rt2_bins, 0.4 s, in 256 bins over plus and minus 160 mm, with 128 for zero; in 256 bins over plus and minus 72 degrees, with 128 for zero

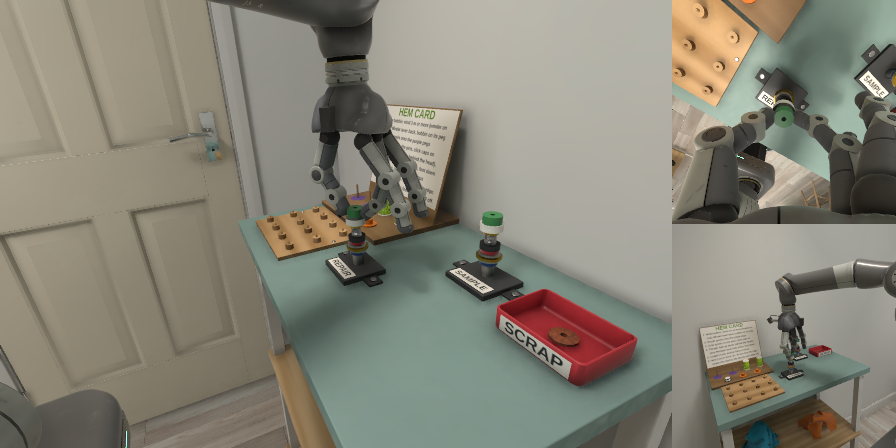R 547 121 114, 0 0 -100, 51 -86 0, 20, tips 0 -23 176, 30 95 176, 0 20 178, -30 94 176. Base. Camera 293 -341 300, 40 84 -38, 89 -46 -8

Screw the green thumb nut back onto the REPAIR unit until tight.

0 128 128 128 128 128 51 246 128 128 128 128 128 128 128 128 128 128 128 128 128 128 128
